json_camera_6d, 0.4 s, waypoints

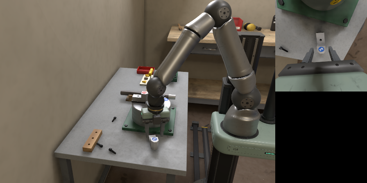R 72 183 1013, 0 90 44, 99 -6 11, 52. Base. Camera 677, 0 -90 -44
{"arm": {"position": [0.072, 0.183, 1.013], "rotation": [-0.128, -0.437, 0.890, 0.992, -0.057, 0.115], "gripper": 0.052}, "base": [0.000, 0.000, 0.000]}

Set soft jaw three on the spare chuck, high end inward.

{"arm": {"position": [0.073, 0.222, 1.034], "rotation": [-0.128, -0.437, 0.890, 0.992, -0.057, 0.115], "gripper": 0.052}, "base": [0.000, 0.000, 0.000]}
